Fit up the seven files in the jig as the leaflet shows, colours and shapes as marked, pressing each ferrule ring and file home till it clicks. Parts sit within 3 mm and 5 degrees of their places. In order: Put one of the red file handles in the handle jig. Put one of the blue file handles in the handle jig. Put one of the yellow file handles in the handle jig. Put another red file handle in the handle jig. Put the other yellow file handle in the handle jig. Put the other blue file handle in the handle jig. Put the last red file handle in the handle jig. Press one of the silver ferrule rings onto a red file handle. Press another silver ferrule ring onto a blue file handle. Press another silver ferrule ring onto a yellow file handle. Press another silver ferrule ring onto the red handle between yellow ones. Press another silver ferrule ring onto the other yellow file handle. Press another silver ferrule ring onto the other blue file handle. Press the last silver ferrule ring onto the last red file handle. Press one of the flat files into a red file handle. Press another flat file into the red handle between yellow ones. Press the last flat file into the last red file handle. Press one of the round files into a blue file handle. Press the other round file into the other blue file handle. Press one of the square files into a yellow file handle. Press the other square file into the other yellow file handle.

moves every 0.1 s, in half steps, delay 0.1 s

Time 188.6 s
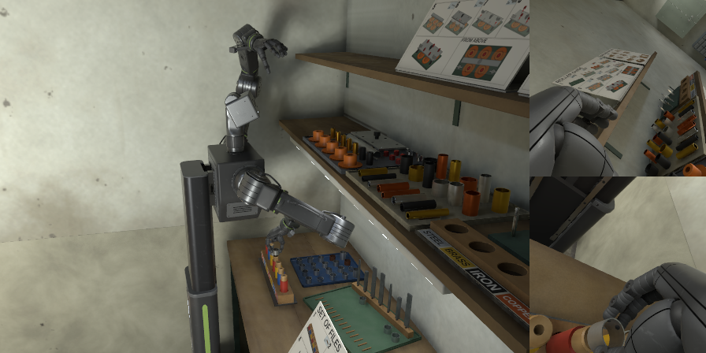C519 R507721660504599511405501531021t513520604i520553605m506554605r491535548l482535543e558664584 L508532631542580457462559571080t513510603i518411604m503410605r489410602l476412586e482561723

hold
R498508498504500502500
R498516498506500504500
R496526498
R496532498
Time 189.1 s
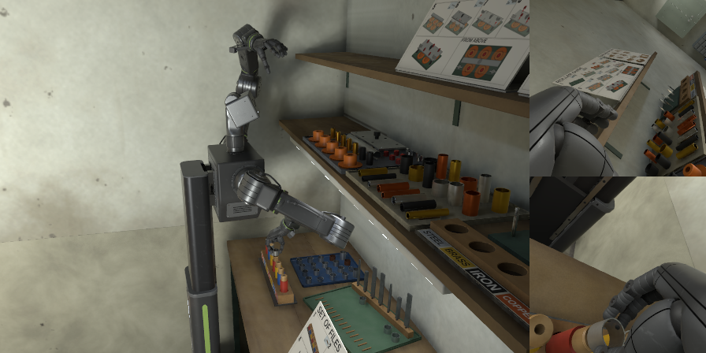C519 R507722660503599513405499531021t513520604i520553605m506554605r491535548l482535543e557665583 L508532632542580457462559571080t513510603i518411604m503410605r489410602l476412586e482561723

R496532498
R498530500
R498520500t502509498r500501499
hold
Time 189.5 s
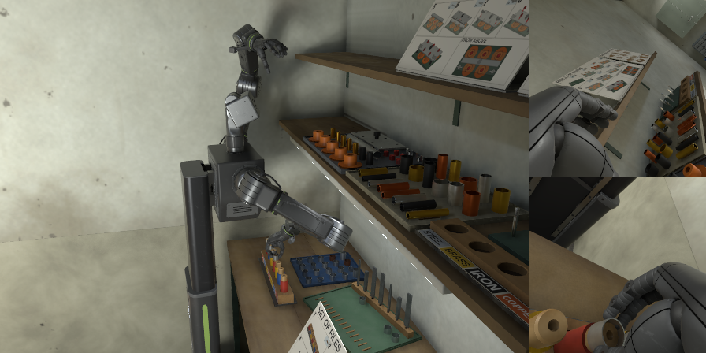C519 R507728660502599514405498531021t513520604i520553605m506554605r491535548l482535543e555668583 L508532632542580457462559571080t513510603i518411604m503410605r489410602l476412586e482561723

hold
hold
R500504500t501513497i499494498m499493498
R500506500t503527491i498487496m499487495r500499501l500500501
R500508500t505540480i497480492m499480490
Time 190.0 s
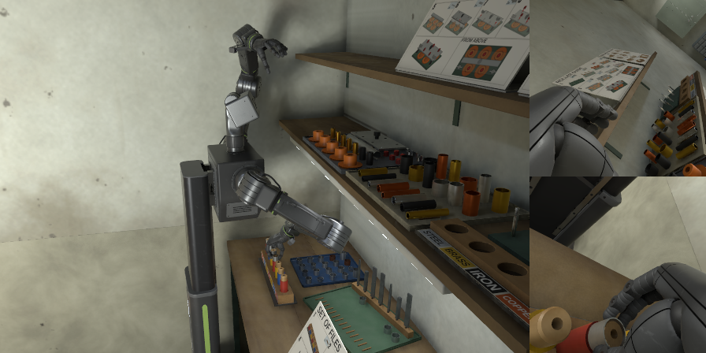C519 R507729660502599514405498531020t513520604i520553605m505554605r491536547l482535543e555668583 L508532632542580457462559571080t513510603i518411604m503410605r489410602l476412586e482561723

R498510500t506543476i496479490m499478488
R498514500t506543475i494478490m500478488r500501499
R498520500i492481491m501477487l500500499
R498524500
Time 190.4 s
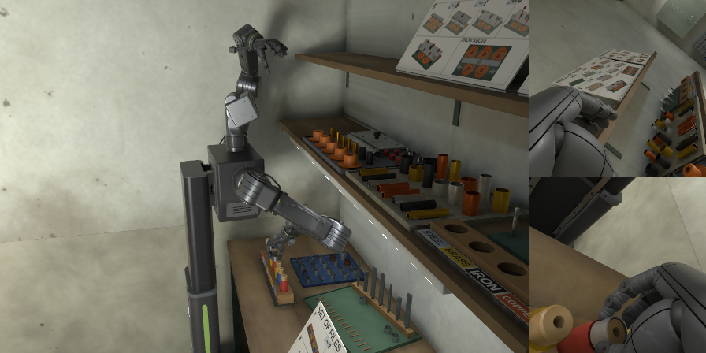C519 R507729660503599514405498531015t513523604i524550604m503553605r491535548l482535544e555669583 L508532631542580457462559571080t513510603i518411604m503410605r489410602l476412586e482561723

R498528500m500477488
R500530502e498508506
R500526504
R502524504
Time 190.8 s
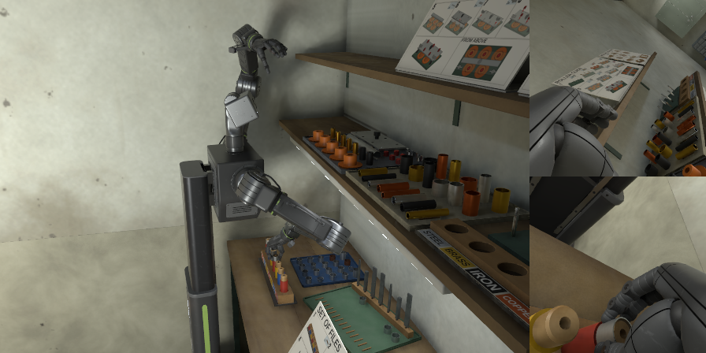C519 R507731659502599514405498531016t513523604i521549604m505554605r492536547l481535543e555669583 L508532631542580457462559571080t513510603i518411604m503410605r489410602l476412586e482561723

hold
hold
R500512502t504535484i497486494m499482491
R500502500t501513497i499495499m500493498
R498500500t500499500i500501500m499500500
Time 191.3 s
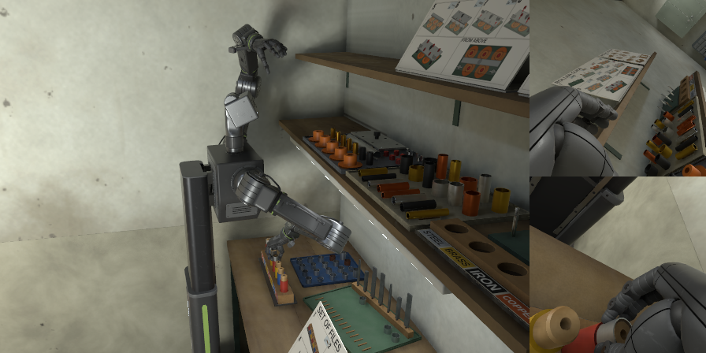C519 R506731659502599514405498531016t513522604i521548603m506554605r492536547l481535543e555669583 L507532631542580457462559571080t513510603i518411604m503410605r489410602l476412586e482561723

R498500500i499502500m499501500
R498500500t500499500i499502500m499502500 L496498500
R498496500t500499500i500502500m500502500
R498486500t500496500i500506501m500505500r500499501l500500501
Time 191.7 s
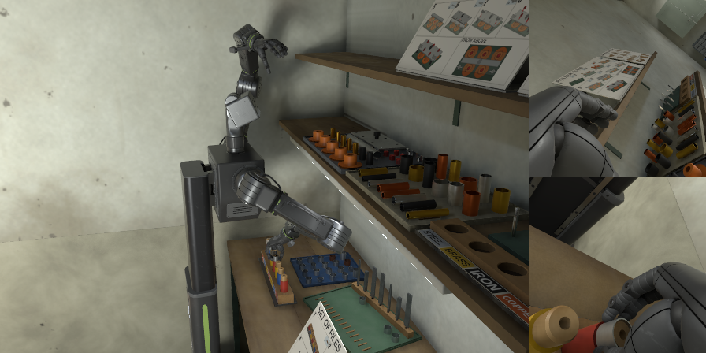C519 R507731659502599514405498531021t513519604i521551604m506556605r492536547l481535543e555669583 L508532632542580457462559571080t513510603i518411604m503410605r489410602l476412586e482561723

R498478500t500495500i500511501m500506500r500500503l501498502
R500472502492500502500t500498500i499508501r500499503l501499504
R504472502484500502500i499505501r500498504
R506474504478500504500r500499504l500500502
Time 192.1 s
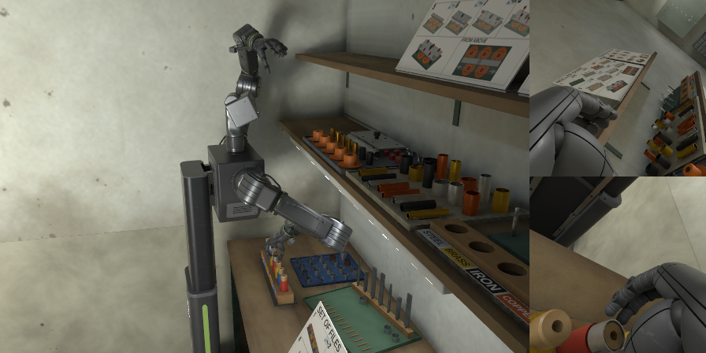C519 R507728659502599513405498531033t513515604i521560605m506561605r492536549l482533545e556667583 L508532632542580457462559571080t513510603i518411604m503410605r489410602l476412586e482561723

R508476504478500504500t500501500r500499504l500500501
R504484504484500504500r500500503l500500501
R502490502l500500501
R498498500496500500500r500500501l500500501
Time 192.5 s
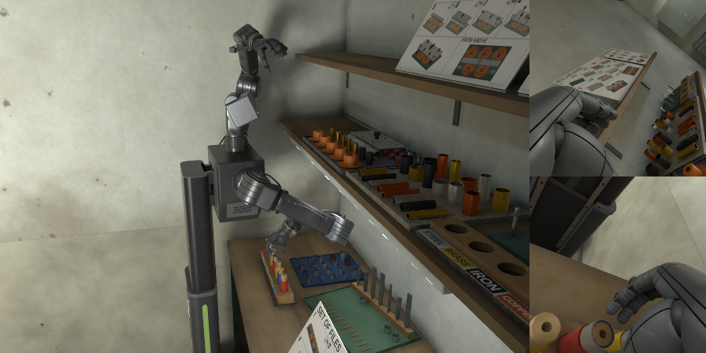C519 R508724660500600501405500532033t513516604i520562606m506562605r492534554l482533547e558665588 L508532632542580457462559571080t513510603i518411604m503410605r489410602l476412586e482561723

Rl500500501
R498500498l500500501
hold
Rt500504500i500494500m500495500l501499501
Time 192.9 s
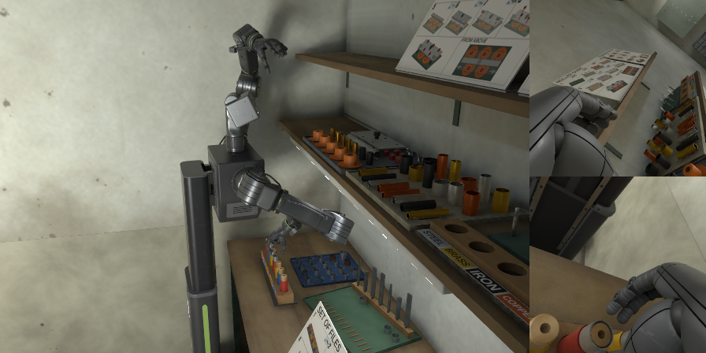C519 R508723660500600500405500532033t513516604i520562606m506562605r492534555l482533549e558664589 L508532632542580457462559571080t513510603i518411604m503410605r489410602l476412586e482561723

R498502498
Rt500504500i500494500m500495500
R498504498t500504500i500496500m500495500
R498504498
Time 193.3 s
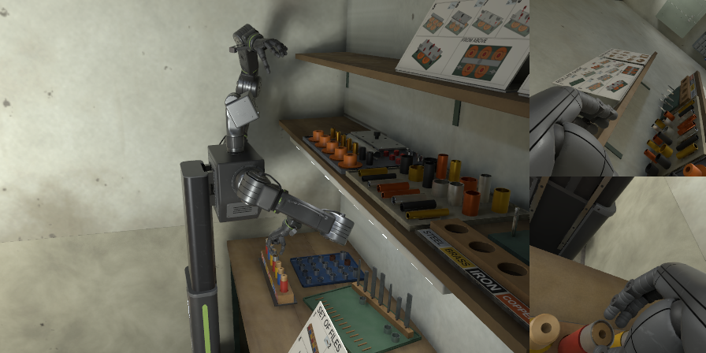C519 R508724660500600500405500532024t513520604i520556606m505557605r492534555l482532550e558665589 L508532632542580457462559571080t513510603i518411604m503410605r489410602l476412586e482561723

R498506500t500503500
R498506500i500498499m500498499
R498508500t501512497i499493498m499493498r500500499l500501499
R498510500t500501500i500499500m500499500r500500501l500500501
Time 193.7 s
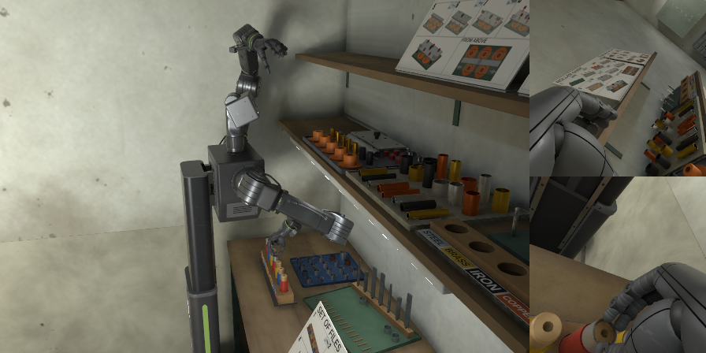C519 R508725660500600500405500532016t513524604i520552605m505553605r492534555l482532550e558665589 L508532632542580457462559571080t513510603i518411604m503410605r489410602l476412586e482561723

R498514498t500508498i499497499m500497499r500500499l500501500
R498514498t499496501i500504501m500504501r500500501l500500501
R498518498i501505501m500505502
R500522498t500495502i501507502m500506503
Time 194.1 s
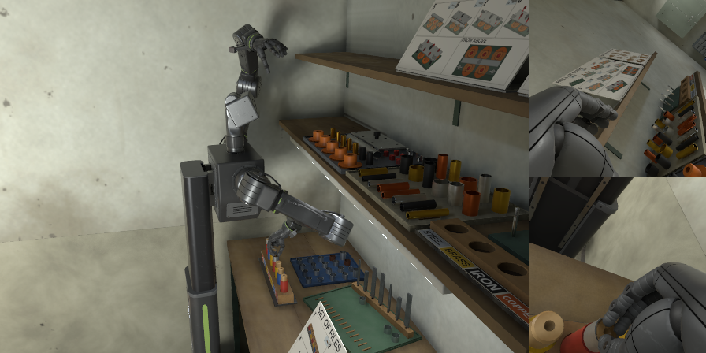C519 R508726660500600500405500532007t513529603i519548604m505549603r492534555l482533550e557666588 L508532632542580457462559571080t513510603i518411604m503410605r489410602l476412586e482561723

R500526498t500494502i501508502m501507503
R500526498i502509503m501508504
Rt499493502i502510503m501509504
Rt499492502i502511503m501510504
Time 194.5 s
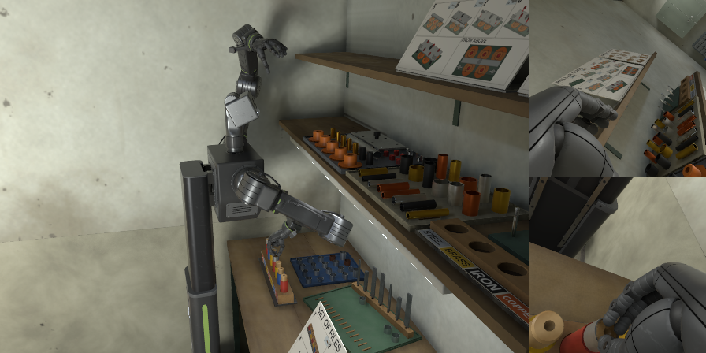C519 R508726660500600500405500532007t513529603i519548603m505549603r492534556l482533550e557666588 L508532631542580457462559571080t513510603i518411604m503410605r489410602l476412586e482561723

R500526498t499491503i502512504m501511505
Ri502513503m501512505
Rt499490503i502514504m501513506
Rt499489502i502515503
R500514498t499488502i502516504m501514505
R500502498t499487502i502517504
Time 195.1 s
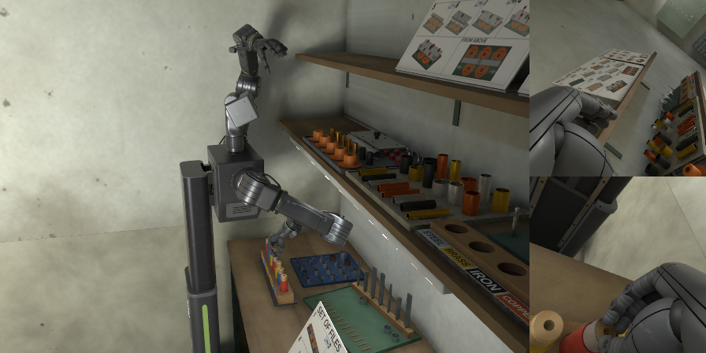C519 R508726660499600500405499532007t513529604i519549604m505550604r492534556l482533550e557666589 L508532631542580457462559571080t513510603i518411604m503410605r489410602l476412586e482561723

R500506498t499487502m501514505
R498514498t500502499i502514502m500512504
R494522498t501507498m500510503
R494528498i502511501m500509503
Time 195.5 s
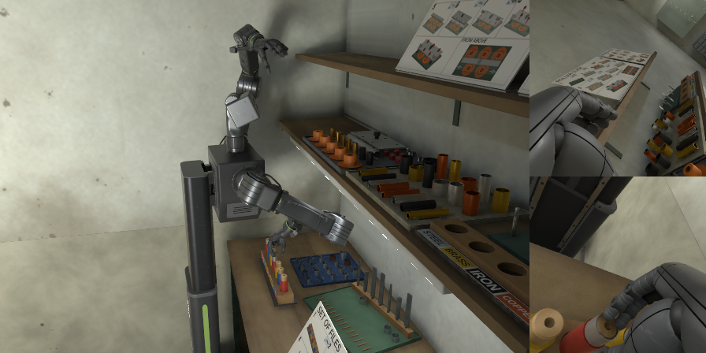C519 R509725660499600500405499532025t512518606i520555606m506556606r492534556l482533550e558666588 L508532631542580457462559571080t513510603i518411604m503410605r489410602l476412586e482561723

R494532498t501504499m500509503
R496534498t500502500i503511502m500509504
R498534498
hold
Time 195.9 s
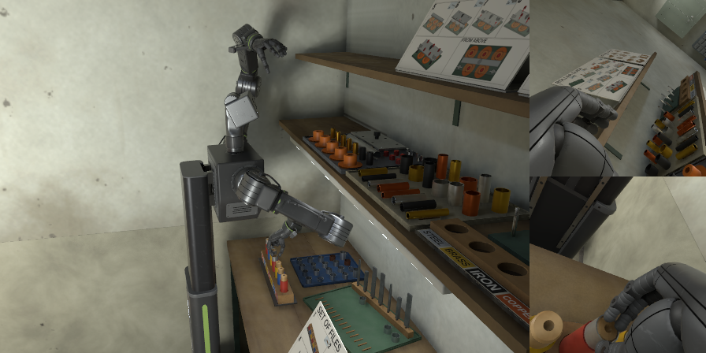C519 R508726660499600501405498532015t513525604i520553605m505553604r492534556l482533550e557666588 L507532631542580457462559571080t513510603i518411604m503410605r489410602l476412586e482561723

hold
Ri503514503m501512505
hold
Ri503515503m501513505
R508516490498502496500t500494500i503522502m500520504
R522484480500508496500t500488500i503530501m500528503e508478472
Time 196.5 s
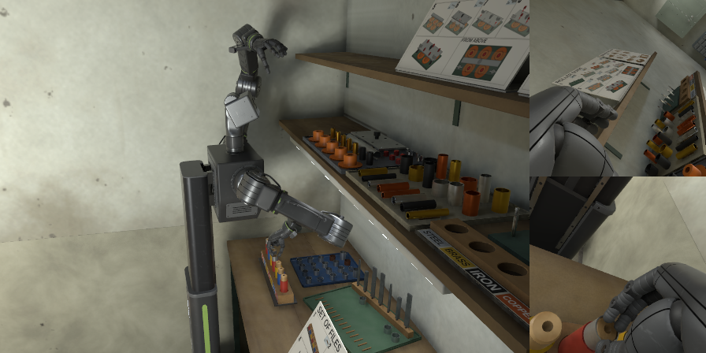C519 R508726660498600501405498532014t513525605i520552604m505552604r492534556l482533550e557666588 L508532631542580457462559571080t513510603i518411604m503410605r489410602l476412586e482561723

R546474462502518496500t500487500i502534499m500532501
R568484442506528498500t500491500i501524497m500527499
R590504426508536500500i498495500m500499499
R602526416510540500500i498485501m500486499
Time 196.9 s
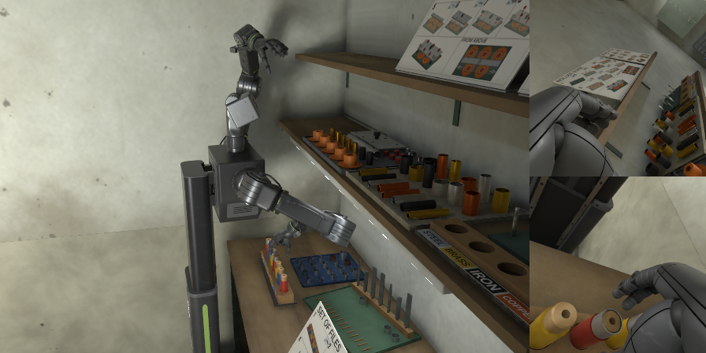C519 R514723655499600502408498539059t512513605i522585604m505584606r492534556l482533550e558662579 L508532632542580456462559571080t513510603i518411604m503410605r489410602l476412586e482561723

R608536412510542500500i499485501m500485500
R610540412510544500500m500492499
R610538412508542500500
R606536410506542498500e452478418
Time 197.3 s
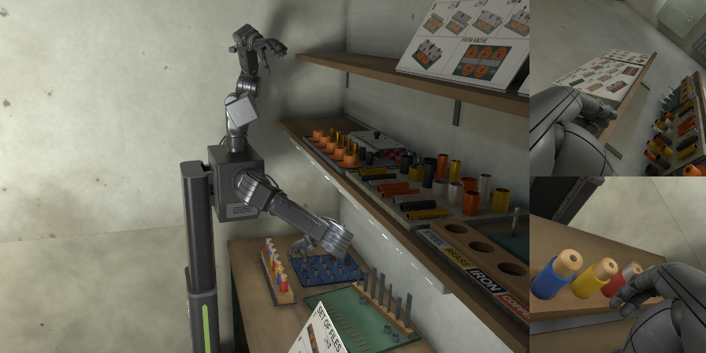C519 R532728641500600508420495560046t512511605i520569606m505570605r492534556l482533550e551659557 L508532631542580457462559571080t513510603i518411604m503410605r489410602l476412586e482561723

R604530408504540498500e456478432
R602526406504540498500e460480442
R600522404502538498500e462486452
R598520402502536496500e466484458
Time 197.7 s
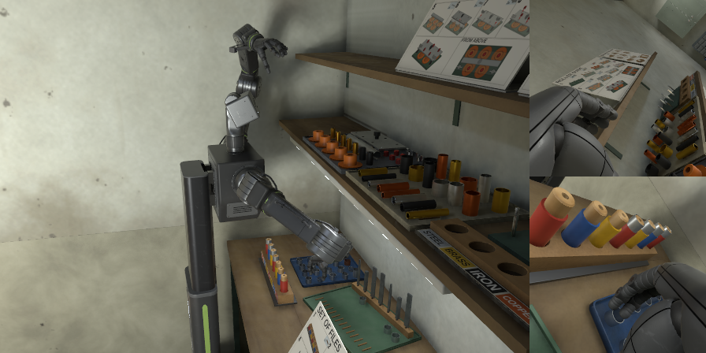C519 R550733626502599512436492577045t512511605i520568606m505569605r492534556l482533550e543656545 L508532631542580457462559571080t513510603i518411604m503410605r489410602l476412586e482561723

R598516400500536496500
R596512398498536496500
R594510396496534496500
R592506396494534496500
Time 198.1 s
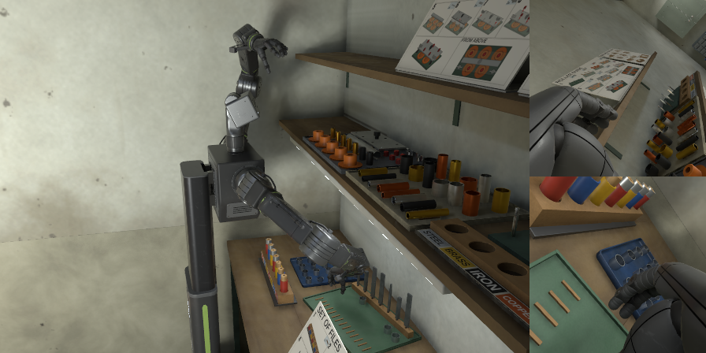C519 R567736609506599512453492588045t512511605i520568606m505569605r492534556l482533550e538654539 L508532631542580457462559571080t513510603i518411604m503410605r489410602l476412586e482561723

R592504396494532494500
R592504396494532494500
R592504396492532494500e506498504
R590506396492532496500e514504512
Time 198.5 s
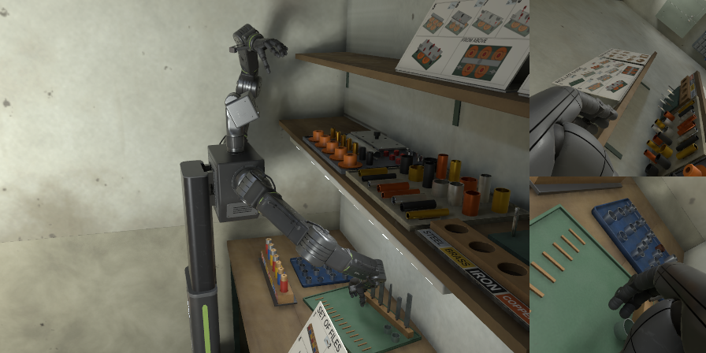C519 R582737592510599508471495596045t512511605i520568606m505569605r492534556l482533550e535653536 L508532631542580457462559571080t513510603i518411604m503410605r489410602l476412586e482561723

R584510404494530496500e520510520
R574516418494526496500
R552516442496518496500
R528512468496510498500
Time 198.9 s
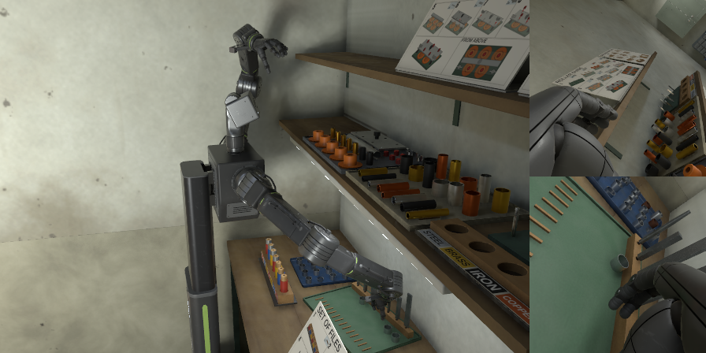C519 R597739575512599503488499599045t512511605i520568606m505569605r492534556l482533550e538654539 L508532631542580457462559571080t513510603i518411604m503410605r489410602l476412586e482561723

hold
hold
hold
R498498502
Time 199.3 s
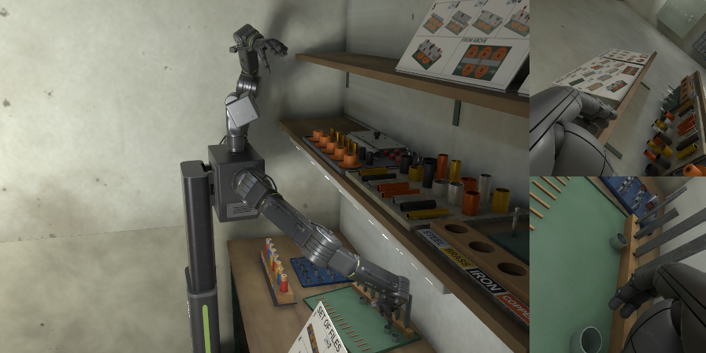C519 R601741570513599501492500600045t512511605i520568606m505569605r492534556l482533550e539656541 L508532631542580457462559571080t513510603i518411604m503410605r489410602l476412586e482561723

R500502502t500501500i500497500m500497500
R500518502t500503500i500495500m500495500
R502536504t500504500i500495500
R502546504t500504500i500494500m500495500
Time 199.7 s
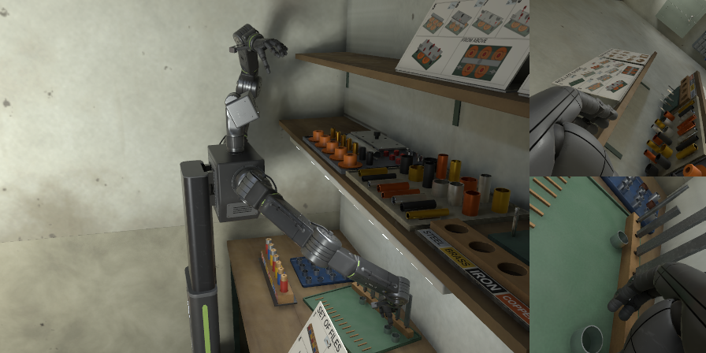C519 R601742570513599501492500600040t512512605i520565606m505565605r492534556l482533550e539657542 L508532631542580457462559571080t513510603i518411604m503410605r489410602l476412586e482561723

R502544504500502498500t500504500i500494500m500495500
R500532502t500504500i500494500m500495500
R498520500t500504500i500494500m500495500
R498510502t500505500i500494500m500495500
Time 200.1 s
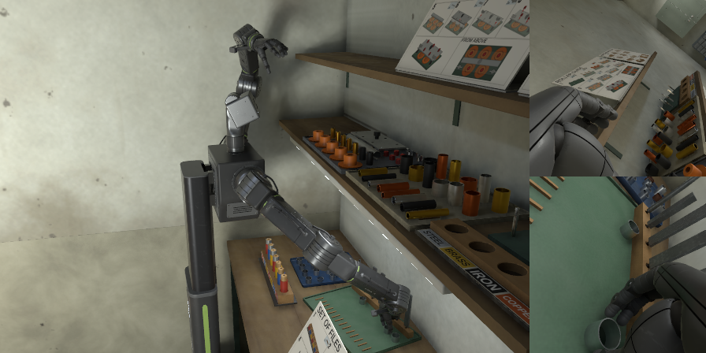C519 R602749571514599501493500600028t513517605i520558606m505559605r492534556l482533550e541662546 L508532631542580457462559571080t513510603i518411604m503410605r489410602l476412586e482561723

Rt500505500i500493500m500495500
Rt500503500i500493500m500495500
Ri499497499m500499500
Rt501508498i499497498m500499499r500500499l500500499
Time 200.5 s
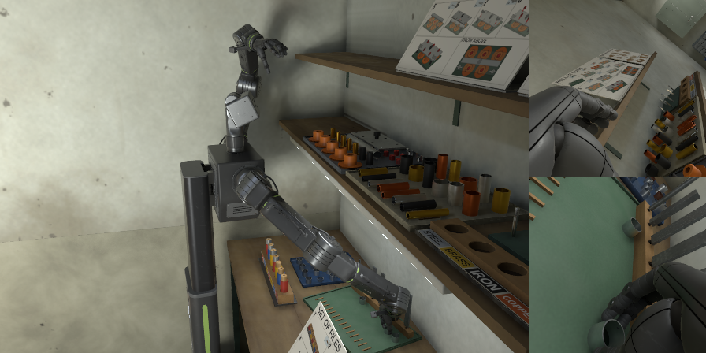C519 R602750571514599501493500600021t512519605i521552606m505554605r492534556l482533550e541663547 L508532631542580457462559571080t513510603i518411604m503410605r489410602l476412586e482561723

Rt502513497i499496498m500498499r500500497l500500498
R492490506500496500500l501500498
R482472514502490502500t501510498i499493499m500495499r500500497l501500498
R460460530504482502500i499493498m500495498l501500498
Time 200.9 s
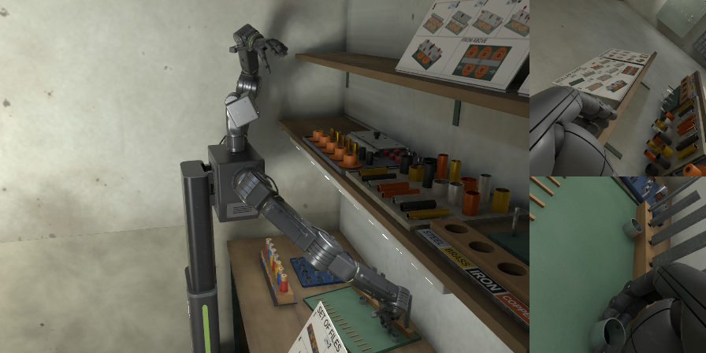C519 R602750571514599501492500600020t513521604i521553606m505555605r492534553l482533548e541663547 L508532631542580457462559571080t513510603i518411604m503410605r489410602l476412586e482561723

R434458550508474504500r500500498
R412462568510468504500r500500498l500500498e476466458
R400468578512464506500e480472466
R396470582514464508500r500500498l500500498e484478474
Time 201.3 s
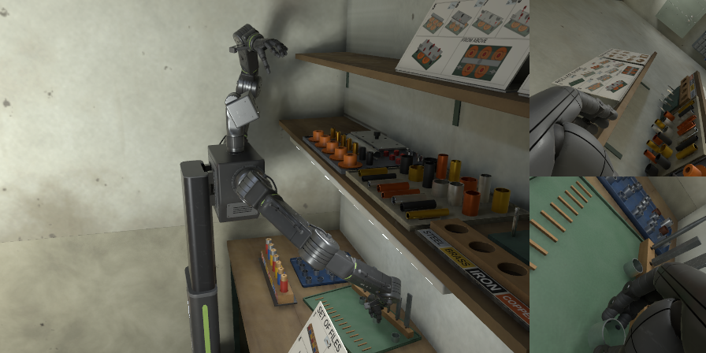C519 R591744579512599506477496597020t512520605i521552606m505554605r492534551l483533546e537658540 L508532631542580457462559571080t513510603i518411604m503410605r489410602l476412586e482561723

R396474584514462508500
R396474584512462508500
R394474584510462506500r500501498l500501499
R394472584510464504500
